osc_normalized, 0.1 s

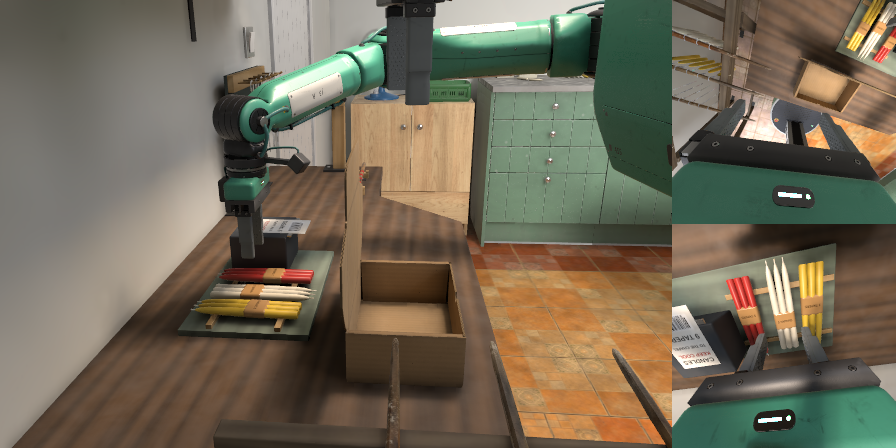R 734 -84 117, 0 0 -100, 16 99 0, 51. L 534 235 405, 0 0 -100, 0 -100 0, 110. Base. Camera 630 802 464, -4 -94 -34, -100 5 -2

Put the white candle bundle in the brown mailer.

[-0.001, -0.002, -0.111, 0.000, 0.000, 0.000, 0.07, 0.000, 0.000, 0.000, 0.000, 0.000, 0.000, -1.00, 0.000, 0.000, 0.000]
